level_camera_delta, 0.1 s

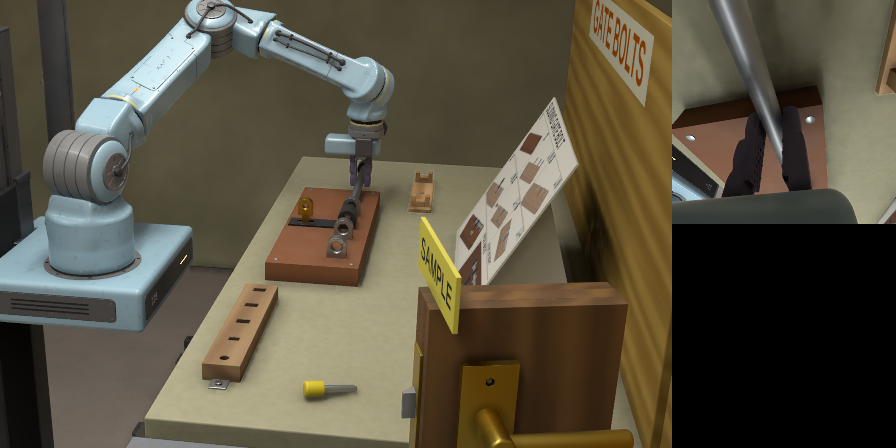R 68 557 1791, 0 100 1, 99 0 -13, 15. Camera 610, 1 34 94, 100 -2 0

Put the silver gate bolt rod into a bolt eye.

R497499477500500500485
